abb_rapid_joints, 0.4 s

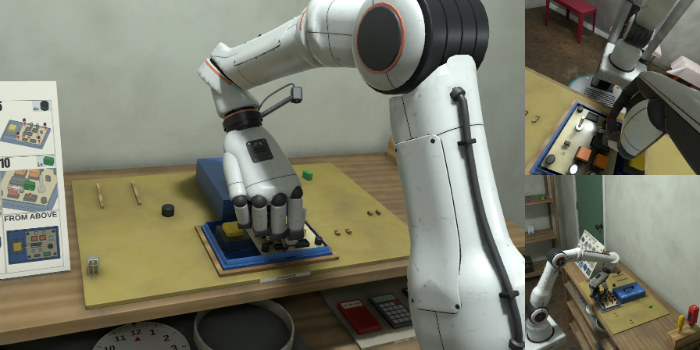R joints 3 22 91 -50 131 146, 479 -65 865, -3 -19 -98, -98 21 -1, 0, tips 25 54 154, 27 78 156, 9 64 89, -14 60 80, -31 59 72. Torso joints 346. Base. Camera -108 389 1310, 75 -52 -41, -53 -84 9
MoveAbsJ [2.6,22.2,91.5,-50.5,131.0,146.1], vmax, fine, tool0;
g_MoveTo 0.0;
Set_thumb [24.6,53.7,153.6];
Set_index [26.6,77.6,155.8];
Set_middle [9.4,63.9,89.5];
Set_ring [-14.1,60.1,79.7];
Set_little [-31.1,59.1,72.2];
Set_torso [345.5];
Set_base [0.0,0.0,0.0];

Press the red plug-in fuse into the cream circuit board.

MoveAbsJ [3.7,22.9,90.9,-48.7,131.1,147.4], vmax, fine, tool0;
g_MoveTo 0.6;
Set_thumb [25.0,57.3,152.2];
Set_index [27.3,72.9,153.6];
Set_middle [9.4,64.0,89.5];
Set_ring [-14.3,60.4,79.5];
Set_little [-30.6,59.1,72.0];
